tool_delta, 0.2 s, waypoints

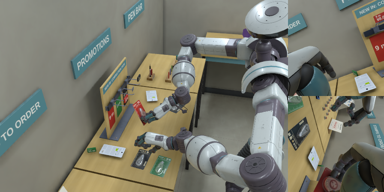R -23 1005 1259, -76 54 35, -48 -11 -87, 32, tips 21 30 153, 34 82 154, 9 83 154. L -37 1014 1012, -48 83 27, 85 52 -10, 43, tips 21 -14 153, 21 -101 155, 9 -54 93. Base. Camera 1183, -2 56 83, 100 4 0

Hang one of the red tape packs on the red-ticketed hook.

R485508528488486481485t501507498i500497500m499497499 L500500500500500500501t500500500i500500500m499500500 B500500500
